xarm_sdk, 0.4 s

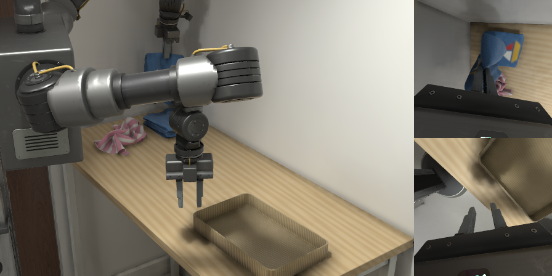R 373 -206 142, 0 0 -100, 97 -22 0, 34. L 504 615 277, -5 25 -97, 14 -96 -26, 4. Base. Camera 59 -1417 867, 26 88 -41, 96 -28 0
right.set_servo_cartesian([372.8, -206.3, 141.8, -180.0, 0.1, 77.1])
right.set_gripper_position(259)
left.set_servo_cartesian([504.3, 614.6, 276.9, -165.0, 0.7, 8.5])
left.set_gripper_position(33)
base.move(0.0, 0.0, 0.0)

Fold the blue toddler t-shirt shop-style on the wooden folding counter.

right.set_servo_cartesian([372.8, -206.4, 141.8, -180.0, 0.1, 77.1])
left.set_servo_cartesian([496.3, 665.3, 271.4, -162.0, 0.2, 15.8])
left.set_gripper_position(0)
